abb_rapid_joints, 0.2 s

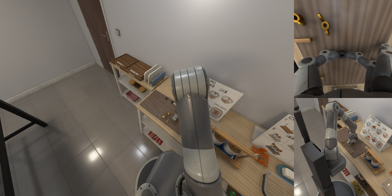R joints -50 44 -31 114 32 35 -7, 514 197 22, 4 -1 -100, 98 -20 4, 19, tips 0 -24 157, 30 111 168, 0 18 160, -30 106 171. Torso joints 833. Base. Camera 3 199 835, 51 34 -79, 55 -83 0
MoveAbsJ [-50.1,44.1,-30.8,114.3,31.8,35.5,-6.7], vmax, fine, tool0;
g_MoveTo 19.2;
Set_thumb [0.0,-24.4,157.2];
Set_index [30.3,111.1,168.0];
Set_middle [0.0,18.1,159.9];
Set_ring [-30.3,106.0,170.6];
Set_torso [833.3];
Set_base [0.0,0.0,0.0];

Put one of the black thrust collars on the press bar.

MoveAbsJ [-51.4,40.5,-33.6,115.1,27.6,39.2,-6.1], vmax, fine, tool0;
g_MoveTo 3.7;
Set_thumb [0.0,-20.5,156.2];
Set_index [30.3,108.1,170.0];
Set_middle [0.0,13.8,157.8];
Set_ring [-30.3,100.1,173.6];
Set_base [0.1,0.0,0.0];
